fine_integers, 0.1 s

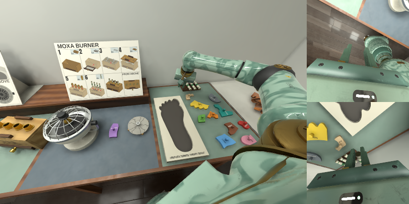R 543 -491 107, 26 -18 -95, 74 67 8, 16. L 385 365 259, 0 2 -100, -20 -98 -2, 38. Base. Head -32 45. Camera 165 -43 505, 61 -37 -70, -52 -85 0
54263,-49115,10729,11598,25682,-838,1614,38473,36488,25949,-31088,3174,33,3766,0,0,0,-5514,7802

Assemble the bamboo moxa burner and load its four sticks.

53821,-46100,12906,13816,25576,-652,42,38464,36468,25965,-31094,3176,27,3766,-31,-16,0,-5489,7802
